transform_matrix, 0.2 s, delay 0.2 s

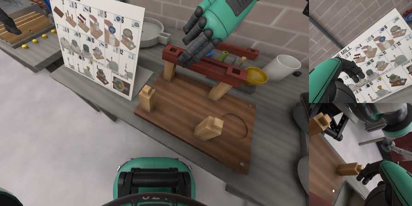R 465 -95 206, 29 39 -87, -81 59 -1, 53, tips 15 13 124, 24 81 125, 6 81 125, -10 40 66, -21 39 59. L 444 329 257, 23 -10 -97, -88 41 -26, 50, tips 15 -14 124, 24 -79 126, 6 -79 126, -10 -40 66, -21 -39 59. Base. Head 0 42. Camera 221 0 383, 48 0 -88, 0 -100 0
right matrix: -0.510 -0.811 0.288 0.465 -0.711 0.586 0.390 -0.095 -0.484 -0.006 -0.875 0.206; gripper: 0.053; thumb: 0.015 0.013 0.124; index: 0.024 0.081 0.125; middle: 0.006 0.081 0.125; ring: -0.010 0.040 0.066; little: -0.021 0.039 0.059
left matrix: -0.420 -0.877 0.235 0.444 -0.908 0.407 -0.104 0.329 -0.005 -0.257 -0.966 0.257; gripper: 0.050; thumb: 0.015 -0.014 0.124; index: 0.024 -0.079 0.126; middle: 0.006 -0.079 0.126; ring: -0.010 -0.040 0.066; little: -0.021 -0.039 0.059
base: 0.000 0.000 0.000
head: -0.001 0.734

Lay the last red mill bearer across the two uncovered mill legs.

right matrix: -0.711 -0.604 0.360 0.520 -0.540 0.797 0.271 -0.113 -0.450 -0.002 -0.893 0.232; gripper: 0.055; thumb: 0.015 0.012 0.124; index: 0.024 0.082 0.125; middle: 0.007 0.082 0.125; ring: -0.010 0.040 0.067
left matrix: -0.420 -0.877 0.234 0.444 -0.908 0.407 -0.104 0.329 -0.004 -0.256 -0.967 0.256; thumb: 0.015 -0.014 0.125
head: 0.002 0.734
